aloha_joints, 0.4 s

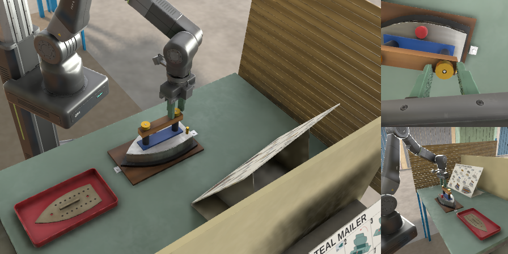R joints -3 33 84 0 63 -166, 553 -36 147, 0 0 -100, 18 98 0, 37. Torso joints 460. Base. Camera 1009 -903 1036, -30 65 -70, 87 48 7
[-0.060, 0.572, 1.471, -0.001, 1.099, -2.905, 0.34, 0.460, 0.000, 0.000, 0.000]

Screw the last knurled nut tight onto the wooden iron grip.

[-0.059, 0.573, 1.470, -0.001, 1.100, -2.906, 0.00, 0.460, 0.000, 0.000, 0.000]
